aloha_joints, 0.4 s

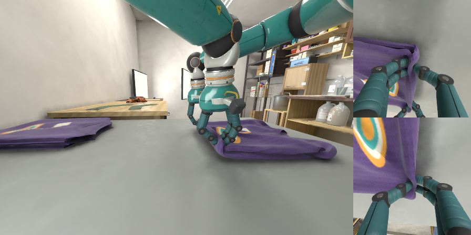R joints 79 105 -65 109 91 -78 -21, 430 -489 40, -1 -17 -99, 67 73 -13, 1, tips 0 -7 142, 12 11 145, -12 11 145. L joints 135 -16 -85 57 -80 66 148, 288 -356 41, 4 -22 -98, 68 72 -13, 3, tips 0 9 142, 12 -11 145, -12 -11 145. Torso joints 388. Base. Head -46 12. Camera 161 -67 166, 68 -70 -21, -72 -70 0
[2.355, -0.272, -1.490, 1.003, -1.393, 1.158, 2.583, 0.02, 0.000, 0.009, 0.142, 0.012, -0.011, 0.145, -0.012, -0.011, 0.145, 1.378, 1.840, -1.133, 1.904, 1.584, -1.358, -0.359, 0.01, 0.000, -0.007, 0.142, 0.012, 0.011, 0.145, -0.012, 0.011, 0.145, 0.388, 0.000, 0.000, 0.000, -0.799, 0.210]

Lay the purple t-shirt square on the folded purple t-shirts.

[2.360, -0.191, -1.486, 1.072, -1.398, 1.165, 2.543, 0.00, 0.000, -0.015, 0.127, 0.012, 0.009, 0.135, -0.012, 0.011, 0.134, 1.421, 1.785, -1.097, 1.863, 1.586, -1.427, -0.311, 0.00, 0.000, 0.017, 0.127, 0.012, -0.013, 0.134, -0.012, -0.011, 0.134, 0.388, 0.000, 0.000, 0.000, -0.799, 0.210]
